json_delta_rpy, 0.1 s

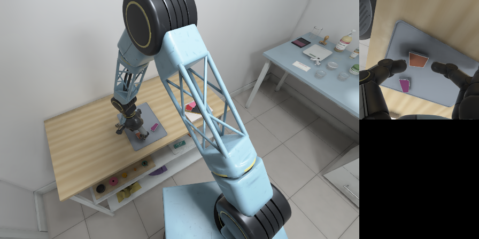R 546 368 46, 0 -1 -100, 66 75 -1, 47, tips 0 -36 158, 30 124 157, 0 34 160, -30 124 157. Camera 13 194 882, 58 -7 -81, -13 -99 0

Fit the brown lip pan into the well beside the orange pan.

{"arm": {"position": {"x": 0.0, "y": 0.2, "z": -3.2}}}
